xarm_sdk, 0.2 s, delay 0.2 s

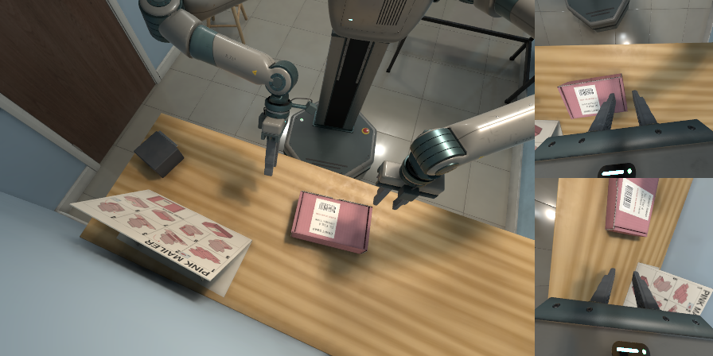R 622 -212 1015, 53 -1 -85, 85 -2 53, 40. L 664 119 1030, 6 0 -100, 3 100 0, 40. Base. Camera 954 -107 1753, -37 -13 -92, -24 97 -5
right.set_servo_cartesian([622.3, -212.1, 1015.2, 147.9, -0.2, 88.8])
right.set_gripper_position(268)
left.set_servo_cartesian([664.4, 119.4, 1030.0, -179.9, 3.3, 178.4])
left.set_gripper_position(263)
base.move(0.0, 0.0, 0.0)

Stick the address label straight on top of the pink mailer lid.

right.set_servo_cartesian([622.4, -211.2, 1015.5, 147.9, -0.2, 88.8])
left.set_servo_cartesian([662.8, 169.2, 1051.3, -180.1, 3.0, 178.5])
